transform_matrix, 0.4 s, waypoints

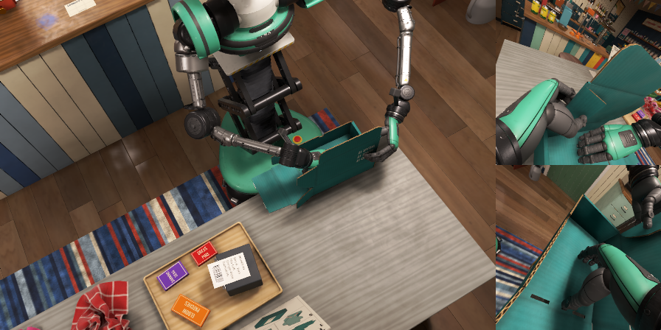R 503 -40 876, 7 1 -100, 13 99 2, 89, tips 15 -5 125, 21 99 125, 4 99 126, -12 99 122, -28 99 105. L 584 76 1008, -9 -92 -37, -100 9 3, 9, tips 16 -31 122, 21 -55 123, 4 -56 124, -12 -56 121, -28 -55 110. Base. Camera 1086 -487 2395, -43 15 -89, 49 87 -9
right matrix: -0.988 0.134 0.071 0.503 0.134 0.991 0.007 -0.040 -0.069 0.016 -0.997 0.876; gripper: 0.089; thumb: 0.015 -0.005 0.125; index: 0.021 0.099 0.125; middle: 0.004 0.099 0.126; ring: -0.012 0.099 0.122; little: -0.028 0.099 0.105
left matrix: -0.001 -0.996 -0.092 0.584 -0.371 0.086 -0.925 0.076 0.929 0.033 -0.369 1.008; gripper: 0.009; thumb: 0.016 -0.031 0.122; index: 0.021 -0.055 0.123; middle: 0.004 -0.056 0.124; ring: -0.012 -0.056 0.121; little: -0.028 -0.055 0.110
base: 0.000 0.000 0.000

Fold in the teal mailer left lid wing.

right matrix: -0.988 0.140 0.059 0.503 0.141 0.990 0.001 -0.042 -0.058 0.009 -0.998 0.864; gripper: 0.075; thumb: 0.017 0.005 0.127; middle: 0.004 0.094 0.126
left matrix: 0.002 -0.996 -0.094 0.581 -0.371 0.086 -0.925 0.082 0.929 0.037 -0.369 1.007; gripper: 0.051; thumb: 0.015 -0.006 0.124; index: 0.021 -0.081 0.125; middle: 0.004 -0.078 0.125; ring: -0.012 -0.080 0.121; little: -0.027 -0.084 0.109
